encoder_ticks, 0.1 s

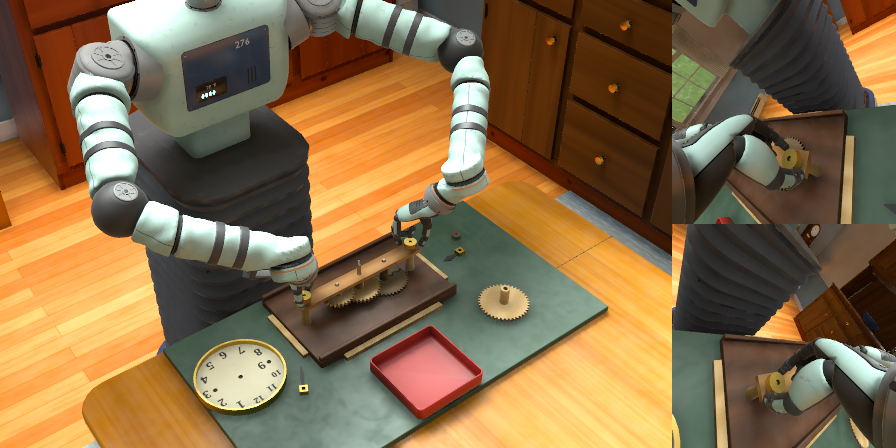R joints 73 39 -86 82 139 -71 -68, 415 -60 104, -1 -1 -100, -63 77 0, 19, tips 13 18 104, 13 61 106, 5 37 62. L joints 63 56 -77 86 142 -83 -77, 415 196 103, 0 -1 -100, 64 76 -1, 19, tips 12 -18 105, 13 -62 105, 5 -37 62. Torso joints 287. Base. Camera 1453 -682 1264, -64 43 -63, 58 81 -3
2882,2488,1064,2980,3634,1240,1280,19,13,18,104,13,61,106,5,37,62,2761,2680,1169,3023,3663,1106,1175,19,12,-18,105,13,-62,105,5,-37,62,287,0,0,2048

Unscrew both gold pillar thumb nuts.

2891,2572,1011,3117,3473,1522,1495,19,14,17,104,13,61,106,5,37,62,2809,2606,1142,2959,3704,897,1062,19,12,-18,105,13,-61,105,5,-37,62,285,0,0,2048
